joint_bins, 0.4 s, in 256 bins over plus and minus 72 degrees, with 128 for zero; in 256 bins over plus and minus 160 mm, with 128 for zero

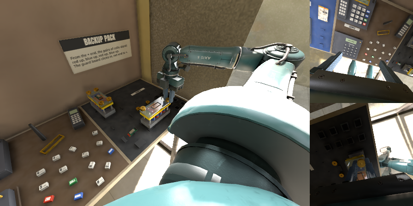R joints 61 102 -59 119 -84 89 -64, 303 -463 98, 0 -1 -100, -99 15 0, 23. L joints 126 25 -103 82 -58 97 -124, 467 105 283, 0 0 -100, 0 -100 0, 110. Torso joints 262. Base. Head -53 39. Camera 81 -68 439, 47 -62 -63, -80 -61 0

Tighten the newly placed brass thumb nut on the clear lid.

127 128 129 128 129 128 214 28 128 128 128 128 128 128 128 255 128 128 128 128 128 128
